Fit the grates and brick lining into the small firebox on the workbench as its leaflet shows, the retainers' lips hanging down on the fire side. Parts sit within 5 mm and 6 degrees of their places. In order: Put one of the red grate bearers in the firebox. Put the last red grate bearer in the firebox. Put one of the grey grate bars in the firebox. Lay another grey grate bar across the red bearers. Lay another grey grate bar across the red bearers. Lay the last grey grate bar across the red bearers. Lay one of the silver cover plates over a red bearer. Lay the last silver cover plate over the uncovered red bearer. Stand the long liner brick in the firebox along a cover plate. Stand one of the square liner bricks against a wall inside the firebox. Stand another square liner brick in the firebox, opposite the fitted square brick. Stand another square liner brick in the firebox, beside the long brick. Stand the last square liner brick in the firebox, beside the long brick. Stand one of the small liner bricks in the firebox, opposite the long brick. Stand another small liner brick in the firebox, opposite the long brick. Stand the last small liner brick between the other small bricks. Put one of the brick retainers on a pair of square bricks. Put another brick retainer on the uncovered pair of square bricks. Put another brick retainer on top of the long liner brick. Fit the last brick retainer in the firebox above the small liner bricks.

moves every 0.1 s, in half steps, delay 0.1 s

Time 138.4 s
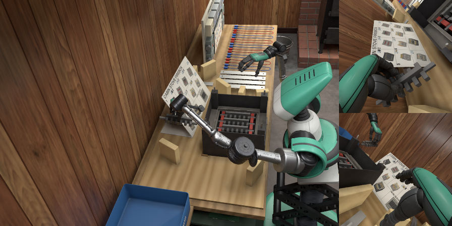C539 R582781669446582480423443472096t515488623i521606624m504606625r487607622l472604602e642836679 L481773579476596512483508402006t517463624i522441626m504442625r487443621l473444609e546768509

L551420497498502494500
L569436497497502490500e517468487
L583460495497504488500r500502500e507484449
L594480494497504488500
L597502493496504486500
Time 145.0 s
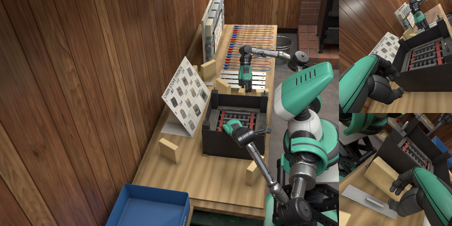C539 R579802658500600499490499400013t515533623i523561625m506562625r490540565l479539559e655781688 L542770530494593537523537410022t515472624i520434625m504434625r487434622l473432609e587790442

R502500499501500502500m500501500 L490476399515464509500e577532480
L490476399513464511500e567534489
L490478407513466511500e558532493
L491482418511470510500
L494484436508476508500
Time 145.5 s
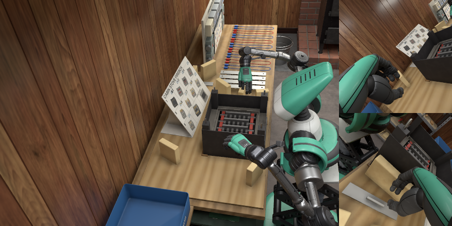C539 R579803657500600500491500400017t515531624i524563625m507563625r490540566l478539560e655782688 L538764504472585544547552428022t515472624i520434625m504434625r487434622l473432609e608799437

L496490453505482505500
L498494476503490503500
hold
hold
L500498500
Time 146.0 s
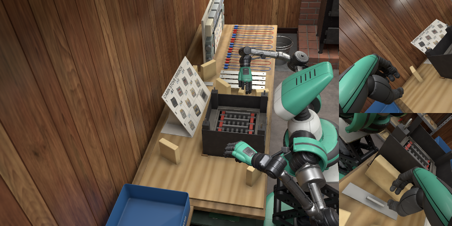C539 R579803658500600500491500400017t515531624i524563625m507563625r490540566l478539560e655782688 L537762494462582544553558438022t515472624i520434625m504434625r487434622l473432609e614802437

R500504500
R502534499500498500500
R502570499e477622514
R499594498500498500500e470654506
R500602500499498498500e483638490
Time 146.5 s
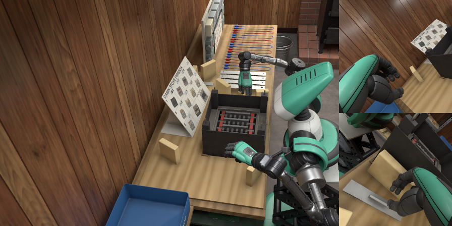C539 R579813657500600500492500400017t515531624i524563625m507564625r490540566l478539560e653794690 L537762494462582544553558438022t515472624i520434625m504434625r487434622l473432609e614801437

R500586500e494592485
R502562499e510542489
R501538498e517512495
R502522499e512498499
R500510500e508496500
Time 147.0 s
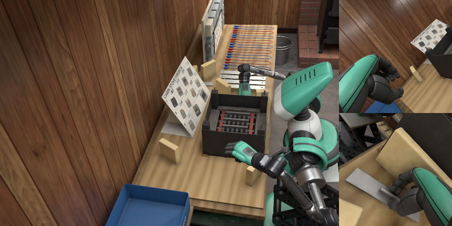C539 R579831657500600500493500400017t515531624i524563625m507564625r490540566l478539560e652816687 L537761494462582544553558438022t515472624i520434625m504434625r487434622l473432609e614802437

R500504500
hold
hold
Rt500505500i500496500m500495500
hold
Rt500506500i500496500m500495500
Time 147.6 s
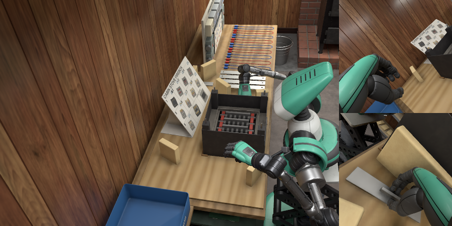C539 R579832657500600500493500400016t515531625i524562625m507563625r490540566l478539560e653815687 L537762494462582544553558438022t515472624i520434625m504434625r487434622l473432609e614801437

Rt500506499i500496500m500495500
Rt500506499i500496500m500495500
Rt500506500i500499500m499500500
Rt500503499i500499499m500498499
Rt501512496i499495498m499494497r500500498l501500498
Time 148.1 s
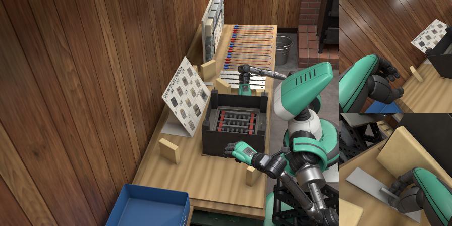C539 R579831657500600500493500400005t515537625i524557625m506557626r490540566l478539560e653815687 L537762494462582544553558438022t515472624i520434625m504434625r487434622l473432609e614801437

Rt502519492i498490497m499489495r500500497l501500497
Rt502522491i498488496m499488494
Rr500500497l501500497
Rt502522491m500488495r500500497
R500498500l500500498
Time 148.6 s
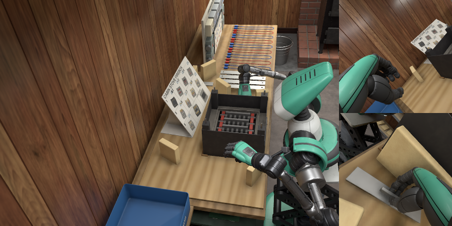C539 R579832657500600500493500400003t515538624i524556625m506556625r490540563l479539557e653815687 L537762494462582544553558438022t515472624i520434625m504434625r487434622l473432609e614801437

R500492500r500500497l500500498
R500482500
R500468500t502522490m498489494r500501497l500501498
R500446500
R500420500
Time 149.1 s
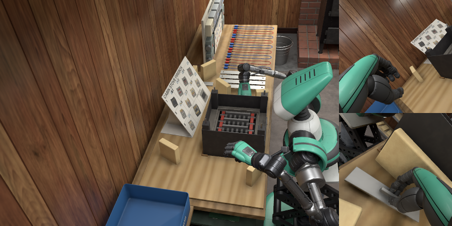C539 R579829657501600500493500400002t515538624i524556625m507556626r491540559l479540553e653813688 L537762494462582544553558438022t515472624i520434625m504434625r487434622l473432609e614801437

R500400500r499501498l500501498
R502390499
R499384498501504502500e515366488
R497382495499510502500r500502499l500501499e507388480
R494384491498514501500
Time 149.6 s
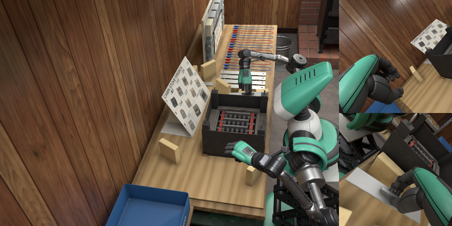C539 R579801657500600500491500400002t515538624i524556625m506556625r490542556l478541551e654779687 L537762494462582544553558438022t515472624i520434625m504434625r487434622l473432609e614802437

R488384487500520500500
R479390476500526500500
R471398466498534501500
R464412456498540501500e487448474
R458430449499546502500e482470486
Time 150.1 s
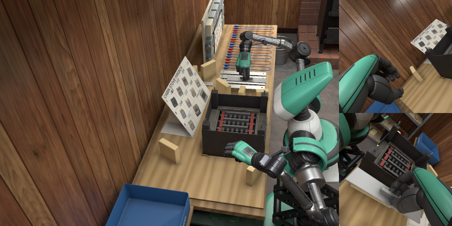C539 R575775653500600499472500404002t515538624i524556625m506556625r490543556l478542550e653761680 L537762494462582544553558438022t515472624i520434625m504434625r487434622l473432609e614801437

R452450444499550502500e483480490
R450466441497554503500e490476484
R447480437497554503500e494470479
R447490437499554502500e494468477
R447496437499554504500
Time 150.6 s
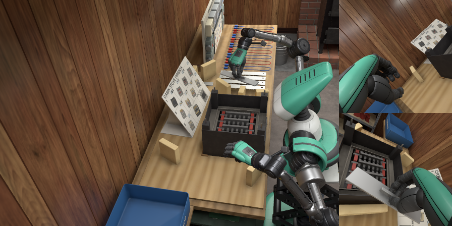C539 R561763636499600498429498430002t515538624i524556625m506556625r490543556l478542550e648751674 L537762494462582544553558438022t515472624i520434625m504434625r487434622l473432609e614801437

R447500437499556504500e491458465
R447500437499556504500e484458461
R447502437499554504500e474458457
R447506437499554504500t502522491i497489495e467456453
R447512437499554504500e461456446
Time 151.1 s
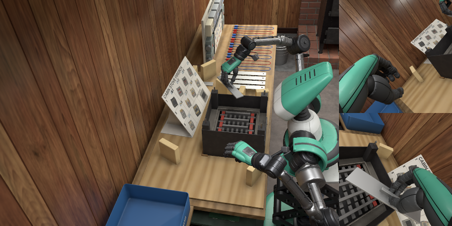C539 R548764621497600498406496467002t515538624i524556625m506556625r490543556l478542550e644741666 L537762494462582544553558438022t515472624i520434625m504434625r487434622l473432609e614802437

R449526439499554504500e453464446
R452544442501552504500e425490472
R458564451501546502500e405518502
R468584465501536502500e407534516
R480596480501524502500e422544526
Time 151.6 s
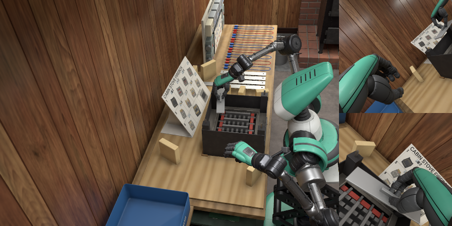C539 R535773605495600501401494513002t515538624i524556625m506556625r490543556l478542550e627736657 L537762494462582544553558438022t515472624i520434625m504434625r487434622l473432609e614801437

R494594491499512502500e441550534
R502578499e460544531
R504560501e473536524
R502536499e481524515
R502516499
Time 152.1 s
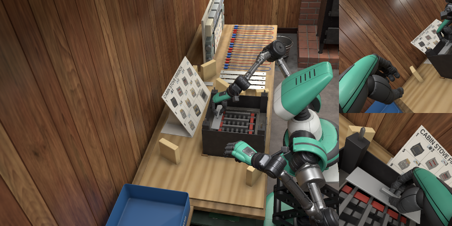C539 R532796603493600501403493525002t515538624i524556625m506556625r490543556l478542550e612747663 L537762494462582544553558438022t515472624i520434625m504434625r487434622l473432609e614801437

R502500499
hold
hold
hold
R502504501503500505500
